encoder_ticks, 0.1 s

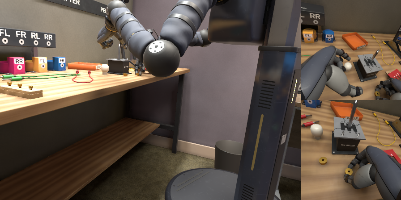R joints 65 5 -94 100 23 -78 110, 461 153 769, 1 35 -94, 100 -3 0, 6, tips 16 32 124, 16 62 125, 6 45 62, -10 43 56, -22 42 51. L joints -14 40 22 130 59 -61 53, 460 295 889, 31 -70 -64, -92 -40 0, 53, tips 15 0 124, 15 -93 125, 6 -43 74, -10 -40 66, -21 -39 59. Torso joints 609. Base. Camera -369 846 882, 71 -67 -22, -67 -74 7
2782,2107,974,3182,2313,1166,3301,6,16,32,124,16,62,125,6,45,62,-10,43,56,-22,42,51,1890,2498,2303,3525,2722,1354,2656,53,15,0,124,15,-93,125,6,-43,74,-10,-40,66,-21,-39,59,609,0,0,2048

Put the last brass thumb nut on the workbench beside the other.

2784,2107,977,3184,2316,1164,3299,8,16,30,124,16,64,125,6,45,62,-10,43,55,-21,41,51,2015,2543,2168,3505,2611,1289,2729,52,15,-1,124,15,-93,125,6,-43,74,-10,-40,66,-21,-40,59,609,0,0,2048
